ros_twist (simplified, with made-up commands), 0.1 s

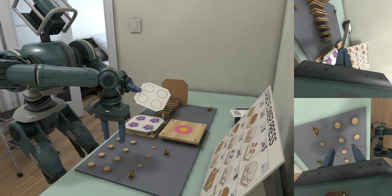R 562 -261 856, 0 0 -100, -100 0 0, 53. L 476 98 907, 94 8 -32, 32 -43 84, 1. Base. Camera 959 -818 1232, -41 85 -33, 91 42 -4

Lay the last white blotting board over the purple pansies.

right_twist: {linear: {x: 0.000, y: 0.000, z: 0.000}, angular: {x: 0.00, y: 0.00, z: 0.00}}
right_gripper: {position: 0.053}
left_twist: {linear: {x: -0.009, y: -0.149, z: -0.014}, angular: {x: -0.62, y: 0.14, z: 0.19}}
left_gripper: {position: 0.000}
cmd_vel: {linear: {x: 0.000, y: 0.000}, angular: {z: 0.00}}
